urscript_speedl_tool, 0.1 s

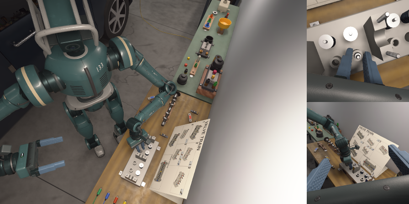R -277 652 185, 91 18 37, 41 -38 -83, 110. L 19 1001 308, 21 93 -30, -80 0 -59, 21. Base. Camera 1903, 8 84 53, 100 -9 0

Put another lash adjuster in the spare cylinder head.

speedl(in_tool([0.000, 0.000, 0.000, 0.00, 0.00, 0.00]), a=5) # right
rq_move(0) # right
speedl(in_tool([0.024, 0.000, -0.049, 0.00, 0.00, 0.00]), a=5) # left
rq_move(207) # left
set_base([0.000, 0.000, 0.00])
